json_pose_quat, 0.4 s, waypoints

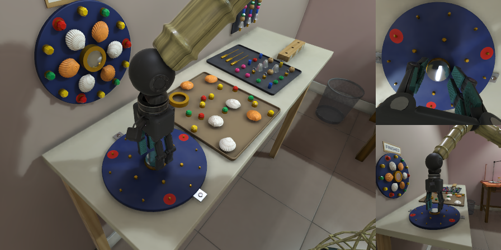R 820 61 45, 0 1 -100, 91 -41 -1, 55. Base. Camera 630 418 523, 21 -70 -69, -93 -35 6
{"arm": {"position": [0.820, 0.061, 0.045], "rotation": [0.004, -0.840, -0.542, -0.002], "gripper": 0.055}, "base": [0.000, 0.000, 0.000]}

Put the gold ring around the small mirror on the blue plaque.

{"arm": {"position": [0.830, -0.002, 0.075], "rotation": [0.003, -0.893, -0.450, -0.003], "gripper": 0.079}}
